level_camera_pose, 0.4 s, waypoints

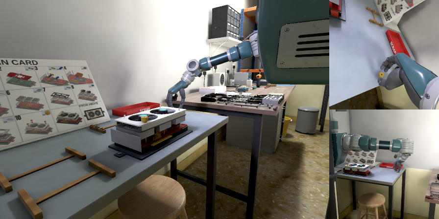R 57 189 914, 0 100 -1, -98 0 -20, 26, tips 15 26 124, 24 67 125, 6 67 125, -10 40 66, -21 39 60. Base. Camera 213, -1 22 98, 100 3 0
R514547478500600499402500480026t500500500i500500500m500500500r500500500l500500500 B500500500

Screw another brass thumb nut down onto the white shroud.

R514549478500600499402500480026r500500499
